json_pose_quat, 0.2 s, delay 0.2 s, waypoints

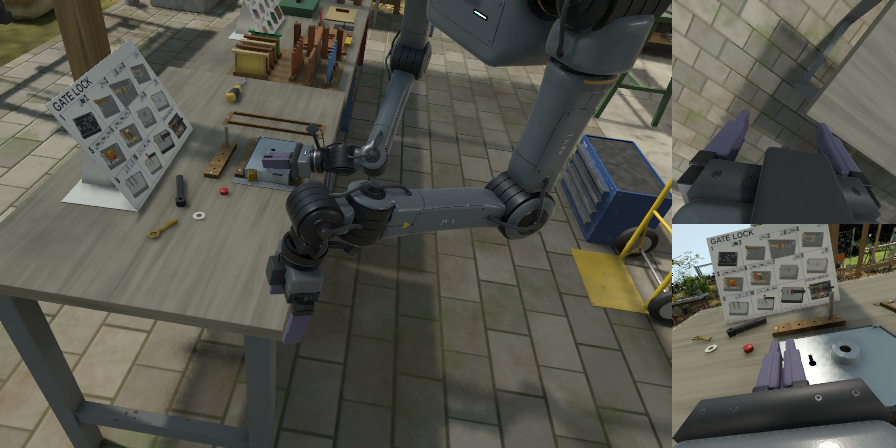R 357 -324 61, 89 -41 -19, -42 -91 0, 8. L 440 253 143, 18 0 -98, 0 -100 0, 94. Base. Camera 566 738 761, -29 -71 -64, -95 30 10
{"right": {"position": [0.357, -0.324, 0.061], "rotation": [0.136, 0.753, -0.166, 0.622], "gripper": 0.008}, "left": {"position": [0.440, 0.253, 0.143], "rotation": [0.001, 0.996, 0.000, 0.088], "gripper": 0.094}, "base": [0.000, 0.000, 0.000]}

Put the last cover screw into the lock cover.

{"right": {"position": [0.357, -0.324, 0.057], "gripper": 0.000}, "left": {"rotation": [0.000, 0.996, 0.000, 0.085]}}
